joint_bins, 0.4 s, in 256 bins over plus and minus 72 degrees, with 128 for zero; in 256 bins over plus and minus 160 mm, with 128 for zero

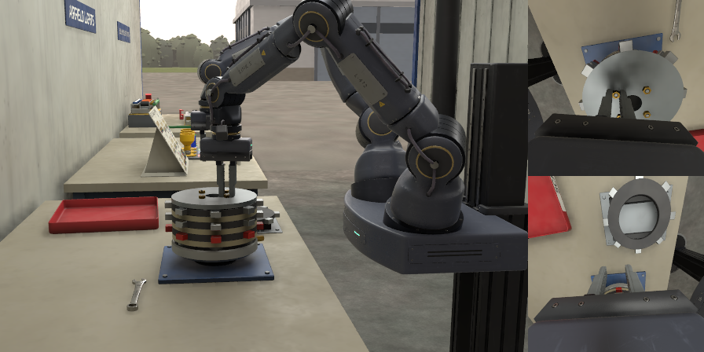R joints 9 26 4 90 -24 64 -84, 488 -297 1038, 0 0 -100, -100 0 0, 33. L joints -21 46 14 88 -31 62 -53, 462 -17 1000, 0 0 -100, 97 -23 0, 12. Torso joints 571. Base. Camera 520 1378 1289, -10 -98 -18, -99 10 0

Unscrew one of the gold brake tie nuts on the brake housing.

128 128 128 128 128 128 128 77 114 127 108 128 143 123 206 18 128 128 128 128
